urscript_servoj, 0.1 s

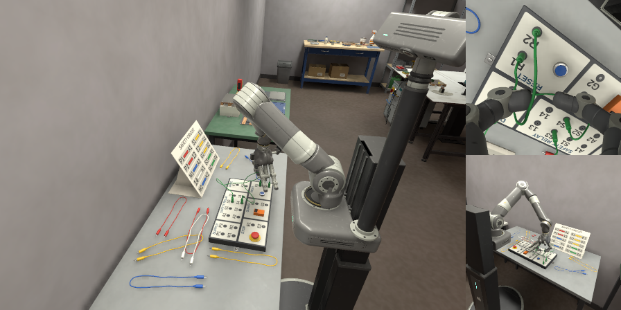R joints 1 47 -64 127 -102 -58 -31, 299 -340 984, 1 1 -100, -47 88 1, 22, tips 0 -24 158, 30 122 159, 0 22 160, -30 124 157. Torso joints 874. Base. Camera 303 886 1844, 10 -85 -51, -99 -13 2
servoj([0.0242, 0.8289, -1.1176, 2.2210, -1.7716, -1.0041, -0.5402])
rq_move(217)
set_thumb([0.000, -0.024, 0.158])
set_index([0.030, 0.122, 0.159])
set_middle([0.000, 0.022, 0.160])
set_ring([-0.030, 0.124, 0.157])
set_torso([0.874])
set_base([0.000, 0.000, 0.0000])

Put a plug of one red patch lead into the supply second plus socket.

servoj([-0.1024, 0.8554, -1.1458, 2.1975, -1.8194, -1.0313, -0.2238])
rq_move(218)
set_index([0.030, 0.126, 0.156])
set_middle([0.000, 0.021, 0.160])
set_ring([-0.030, 0.125, 0.157])
